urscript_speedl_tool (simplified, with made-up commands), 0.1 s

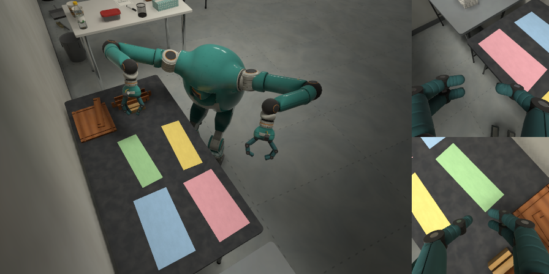R -334 960 921, -3 93 -36, -99 1 12, 27, tips 0 -22 145, 12 21 147, -12 21 146. L 278 942 641, -12 82 -56, -98 0 21, 48, tips 0 33 130, 12 -32 130, -12 -32 130. Base. Camera 1136, 3 78 62, 100 -4 0

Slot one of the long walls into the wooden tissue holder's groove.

right: speedl(in_tool([0.000, 0.000, 0.000, 0.00, 0.00, 0.00]), a=5)
right: rq_move(201)
right: set_thumb([0.000, 0.000, 0.000])
right: set_index([0.000, 0.000, 0.000])
right: set_middle([0.000, 0.000, 0.000])
left: speedl(in_tool([0.000, 0.000, 0.000, 0.00, 0.00, 0.00]), a=5)
left: rq_move(158)
left: set_thumb([0.000, 0.000, 0.000])
left: set_index([0.000, 0.000, 0.000])
left: set_middle([0.000, 0.000, 0.000])
set_base([-0.001, 0.000, -0.02])
